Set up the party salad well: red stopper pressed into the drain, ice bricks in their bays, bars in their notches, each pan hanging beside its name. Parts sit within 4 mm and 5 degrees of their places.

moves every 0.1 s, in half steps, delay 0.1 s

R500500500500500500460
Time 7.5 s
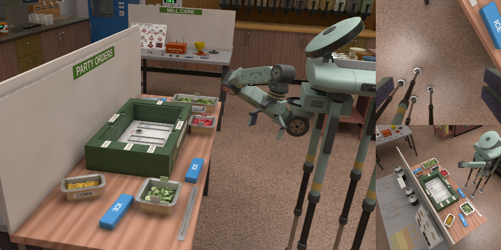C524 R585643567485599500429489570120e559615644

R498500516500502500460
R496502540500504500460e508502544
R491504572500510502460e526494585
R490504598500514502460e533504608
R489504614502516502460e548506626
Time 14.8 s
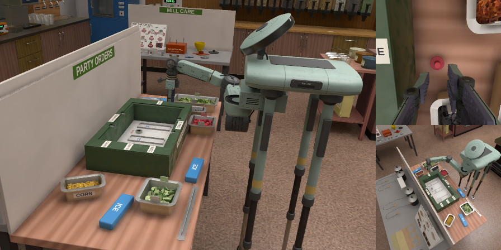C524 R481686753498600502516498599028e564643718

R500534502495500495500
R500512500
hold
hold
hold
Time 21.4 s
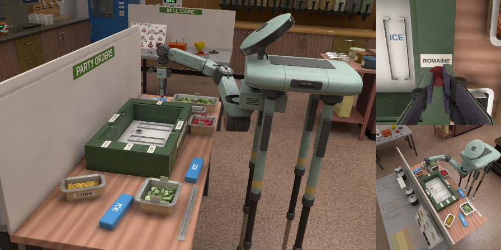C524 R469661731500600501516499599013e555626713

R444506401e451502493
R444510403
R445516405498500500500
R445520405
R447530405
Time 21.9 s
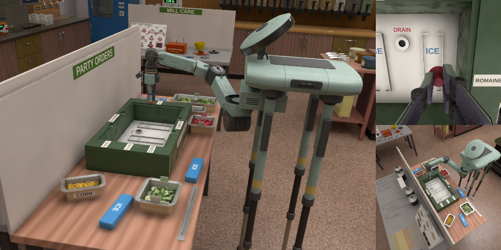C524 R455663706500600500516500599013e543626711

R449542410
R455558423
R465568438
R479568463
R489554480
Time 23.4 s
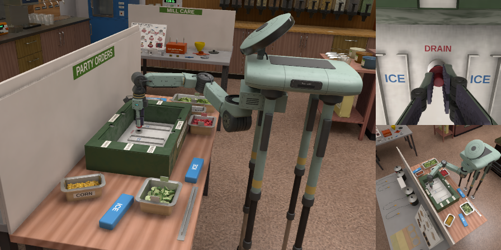C524 R443692685500600500515500599013e530638709

R500524500
R500522500
R500522502
R500520502
R500522502
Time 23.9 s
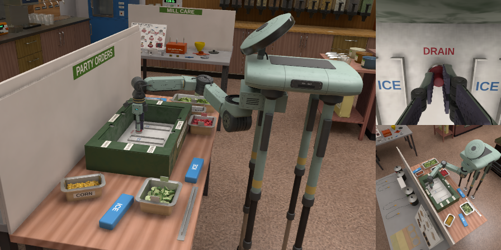C524 R443696684500600500515500599013e529640710

R500528502
R500534502
R500538502
R500542502
R500544502
hold
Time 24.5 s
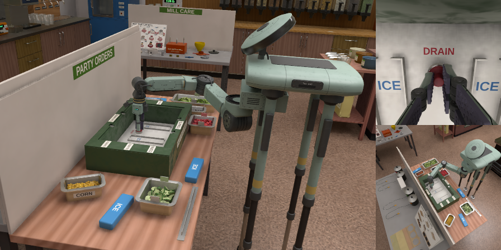C524 R443696684499600500515500599012e529640710

hold
R500530502
R500516502
R500504502
R500494502
R500492502
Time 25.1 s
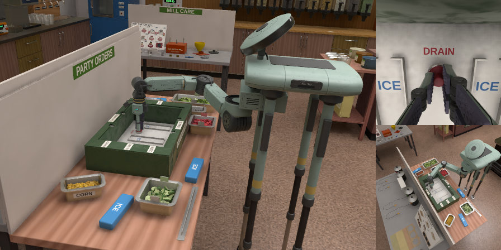C524 R443696684500600500515500599013e530640710

hold
hold
R500492502500500500515
hold
hold
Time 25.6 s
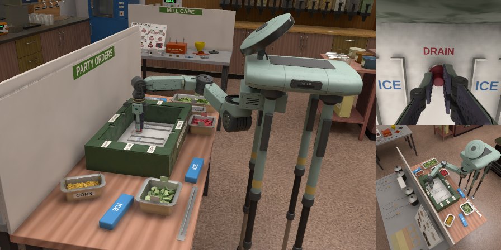C524 R443696685500600500515500599017e530639710

hold
hold
hold
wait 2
R500482498
R501458492
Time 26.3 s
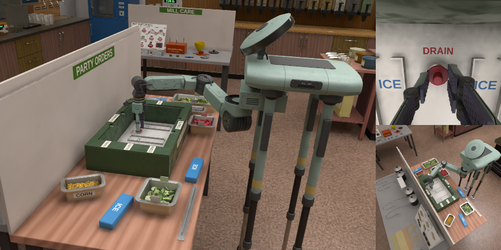C524 R443694685500600500515500599028e530639710

R500432476502496502500
R500418456502490502500
R502420432499482504500
R501430413499478504540
R501446399499476504540
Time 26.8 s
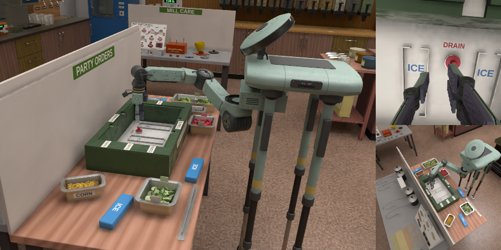C524 R443676671497600500504500600028e527629706

R502460393499476506540
R502470389499474506540e463490474
R501476385499474506534
R501484383499474506500
R503488383497472506500
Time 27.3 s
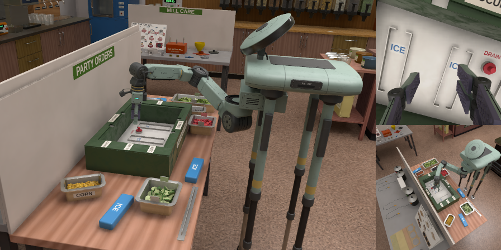C524 R443668646493600500484499599061e520626700

R503492381497470508500
R501496381497470508500
R501500381497470508500
R501500383495470505500
R501500381495470505500
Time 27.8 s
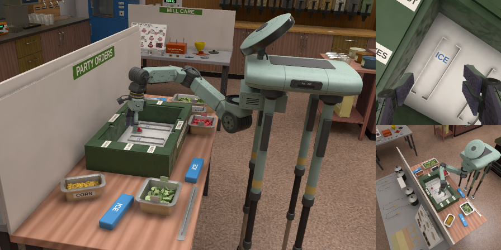C524 R444667612487599494456499590073e505623687

R501500383495470507500
R503500381495470507500
R503500381495470507500
R503500383495470505500
R501502381493470505500
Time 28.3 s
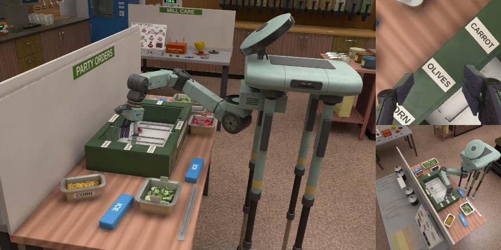C524 R445667582484598487434499575073e493623670

R501502383493472505500
R503502381493472505500
R503504381493472505500
R503506383493472505500
R501508385493472505500
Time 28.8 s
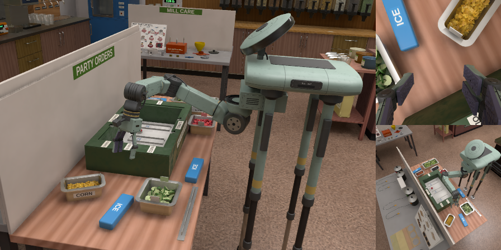C524 R445668552485596478417500556073e484626649

R503512383493474505500e475526409
R503516383493476503500e481528410
R503522383493476503500
R500530393493478503500
R500540401493480503500
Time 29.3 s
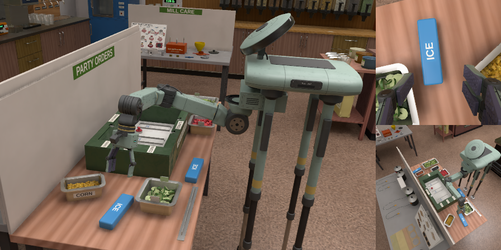C524 R446672522489595471407500536073e479632625

R500546431495486503500
R500546460496490501500
R498528486
hold
hold
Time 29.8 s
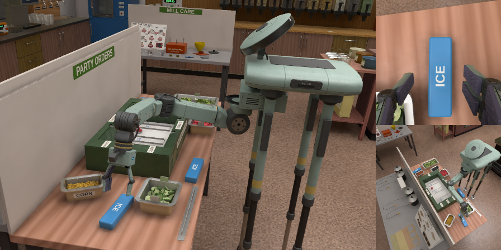C524 R446681512491594467404500529073e479637617

hold
R495516505
R495536507
R495558507
R497568504
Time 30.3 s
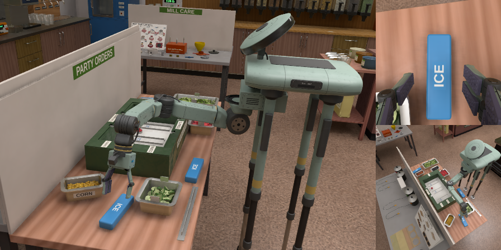C524 R446685513490594467404500529073e478639618

R500564502
R500554502
R500536500500500502500
R500526500
R500514500
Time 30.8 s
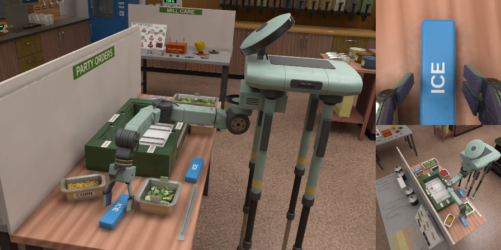C524 R445699513490594467404500529073e477646620

hold
hold
R500498500500500500460
R500500500500500500460
R500500500500500500460
R500500500500500500460
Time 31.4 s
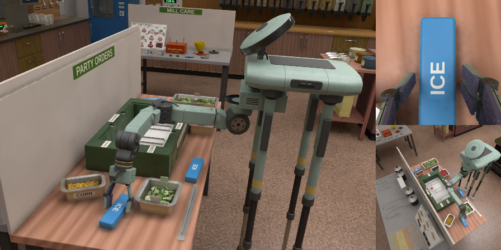C524 R445700513490594467404500529061e477646620

R500500500500500500460
R500500500500500500460
R500500500500500500490
R500500500500500500490
R500500500500500500490
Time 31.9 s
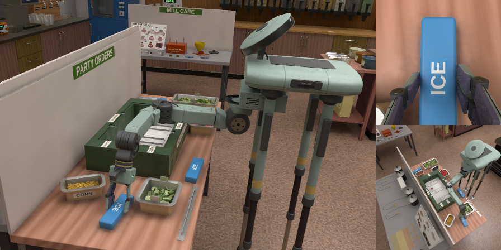C524 R445700513490594467404500529053e477646620

hold
hold
hold
R500480500
R501458504500502500500
R500424512500508500500
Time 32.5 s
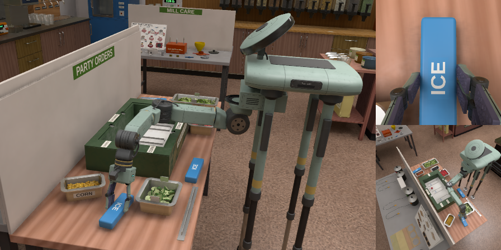C524 R445696513490594467404500530052e477644620

R500404524500516500500
R502396543500524500500
R503400563500530500500
R504416579500534500500
R504428594500538500500
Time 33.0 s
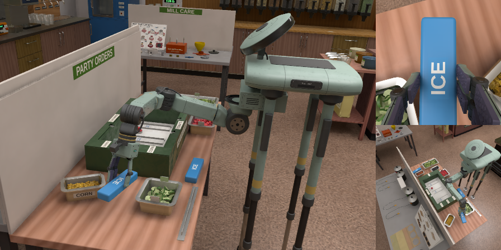C524 R446673526482594470413499550052e480630630

R505446606500540498500
R506460612500540498500e517484589
R505474616500540498500e515506591
R503482614500540500500e519504588
R503488614502542500500
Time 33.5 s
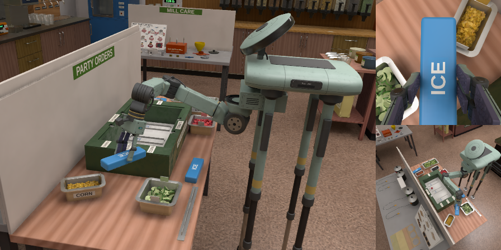C524 R447663550474594477433500574052e484625648

R505492614502542498500
R505498616500542498500
R505500616500540498500
R505500614500540500500
R505500616500540500500
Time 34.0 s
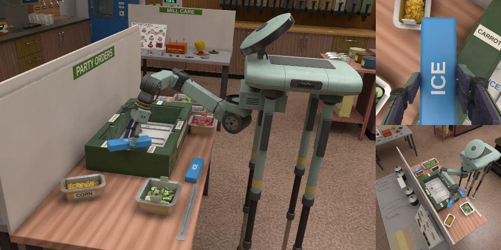C524 R449662582467594489467500594052e496622674

R505502620500540500500
R507506620500540498500e557504569
R506520610502538498500e551512562
R505540600502536500500
R503566577500532500500
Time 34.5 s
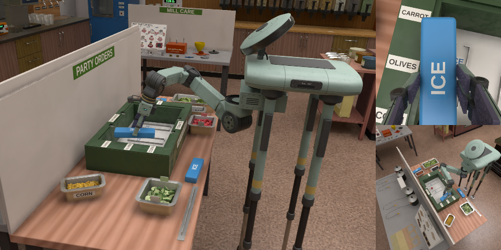C524 R450665609465594499498500600052e507623689

R503582551500528500500
R500578524500520498500
R501562508
R502532500500504500500
R502510498
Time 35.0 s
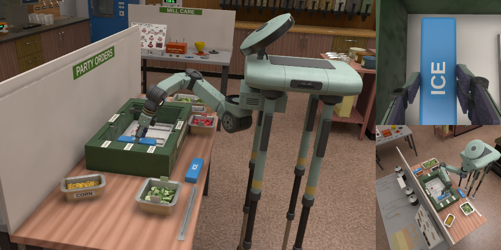C524 R451683618466594505516500599052e512629695

hold
hold
R498520500
R498540500
R500552500
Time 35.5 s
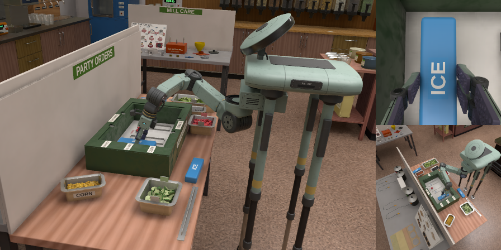C524 R451686618466594506516500599052e511629695

R500544500500498502500
R502536500
R502528500
R500516500
hold
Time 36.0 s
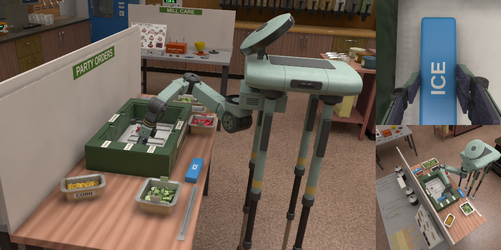C524 R450696618465594506515500599053e510634696

hold
R500502500500500500515
hold
hold
hold
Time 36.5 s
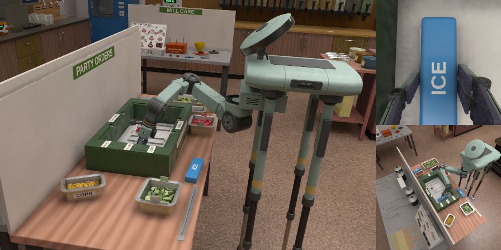C524 R450697618466594506515500599064e510634696

hold
hold
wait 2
R500480500
R500456502
R501424510
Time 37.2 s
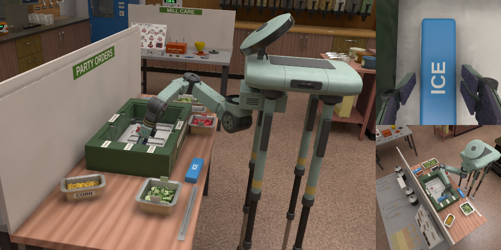C524 R450692618465594506515500599068e511633696

R499402518
R499390534500498500500
R499394548e540474518
R498408568500496500500
R497420589
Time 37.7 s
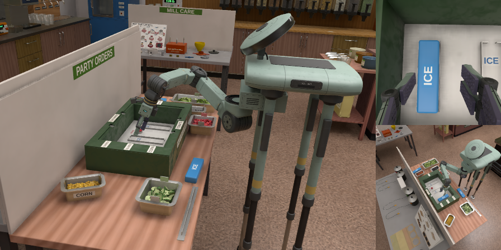C524 R450667628465594505514500599068e520625700

R499444603500498500500
R498462613500498500500
R497480619500496500500
R496490621502496500500
R496498621
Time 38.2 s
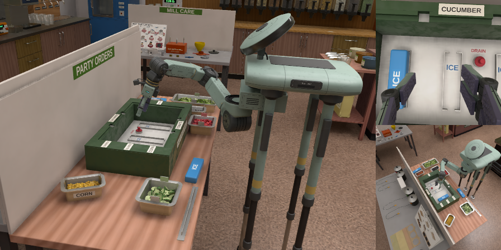C524 R450658656465594503510500599068e536629710

R498500621502498500500
R499502619500498498500e543534523
R499502617500498500500
R498504595502498500500
R498504570502498500500
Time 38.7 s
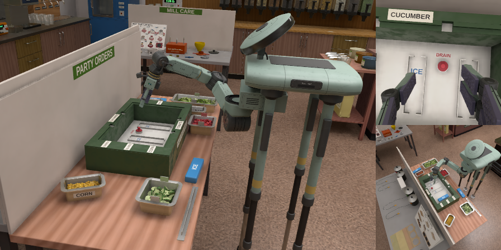C524 R449658683465594502508500600068e546636715

R497502536
R498502514
hold
hold
hold
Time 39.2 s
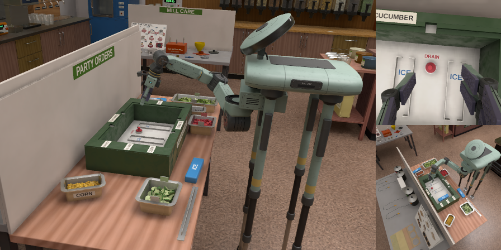C524 R449658690465594503508500600068e549637716

B500496500
B501490500
B503483500
B504477500
B506471500
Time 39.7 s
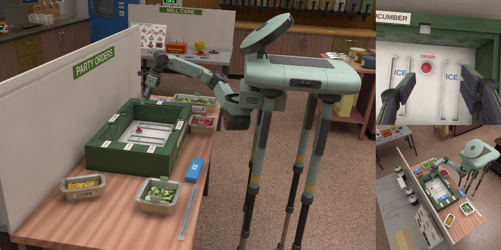C524 R449658696465594503508500600068e549637722

B506466500
B507462500
B507459500
B508457500
R500500500 B508457499
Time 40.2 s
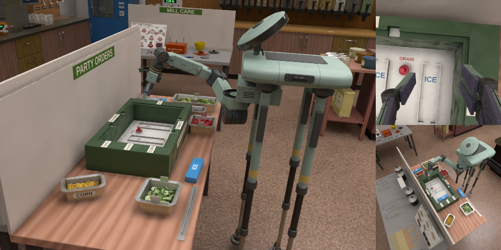C524 R448658716465594503508500600068e548637742

B508458500
B507460500
B506464500
B505469499
B505474500
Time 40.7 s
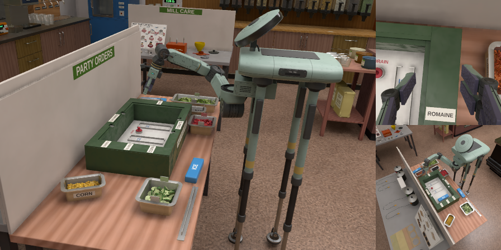C524 R448658736465594503508500600068e548637761

B504479500
B503486500
hold
hold
hold
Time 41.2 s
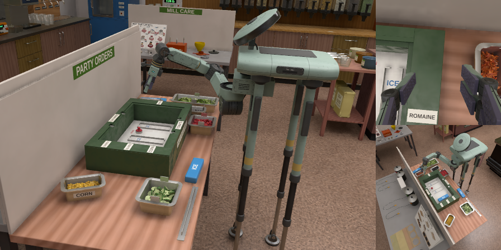C524 R448658743465594503508500600068e547637768

hold
hold
hold
R501504520500500500505
R503508547
R505514576500498500500
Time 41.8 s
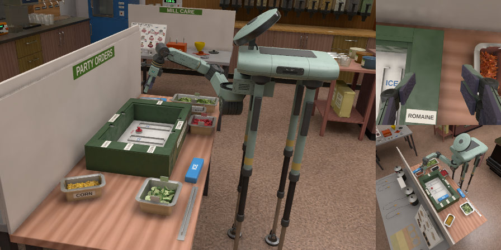C524 R448659747465594503508500600073e549638768

R507516592
R507520604500496500500
R508522608
R506524608500496502500
R507522606
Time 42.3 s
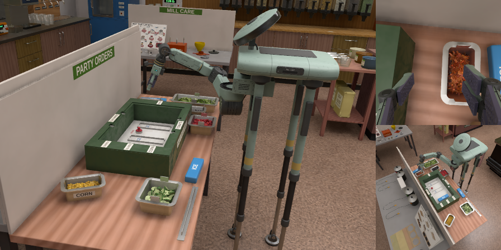C524 R450663770465594501505500600073e553642770

R507524606502496500500
R507526604502496500500
R507528604
R507530604500498502500
R505532600502496500500
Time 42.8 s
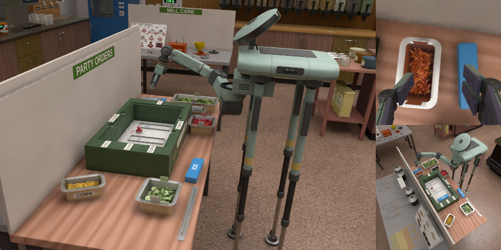C524 R452671800464593500501501600073e552647770

R505536592
R502538569502498500500
R503536547
R499522520
hold
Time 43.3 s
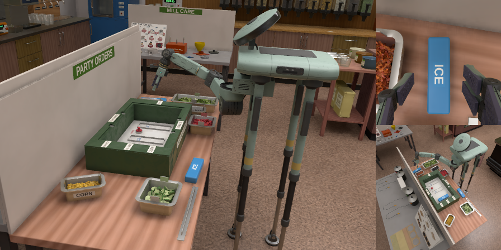C524 R453679815464593499499501600073e547649770

hold
R500500500
R500504500
R500518500
R500536498
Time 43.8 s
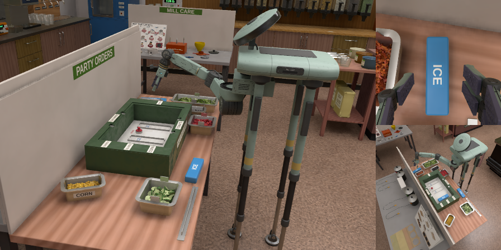C524 R453681815464593500499500600073e548650770

R500558498
R500570498
R500566498
R500554498
R500538500
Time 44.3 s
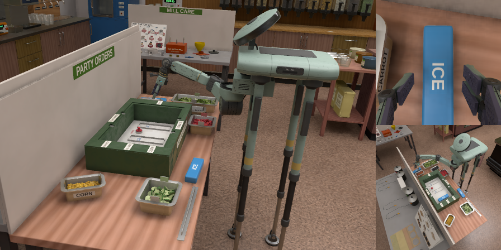C524 R453695815464593500499500600073e550657770

R500526500
R500514500
hold
hold
R500498500500500500460
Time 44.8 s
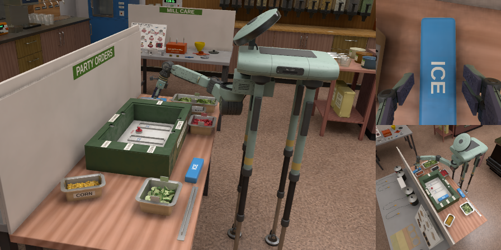C524 R453699815464593500499500600073e551660771

R500498500500500500460
R500500500500500500460
R500500500500500500460
R500500500500500500460
R500500500500500500490
